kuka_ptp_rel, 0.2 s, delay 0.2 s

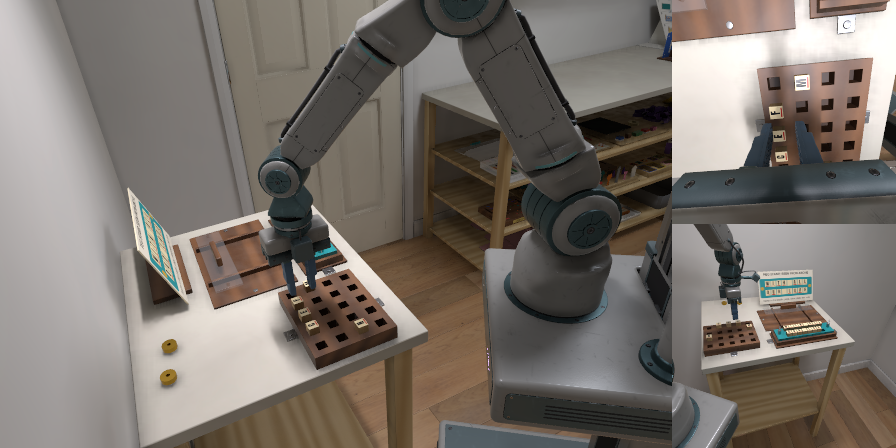R joints -18 24 -12 116 7 40 -125, 497 63 85, 0 0 -100, -80 -60 0, 27. Torso joints 519. Base. Camera 243 714 615, 23 -83 -51, -97 -22 -8

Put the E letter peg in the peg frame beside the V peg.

PTP_REL {A1 -0.43, A2 0.37, A3 0.19, A4 0.28, A5 0.01, A6 -0.69, A7 0.57}
GRIP(28.9)
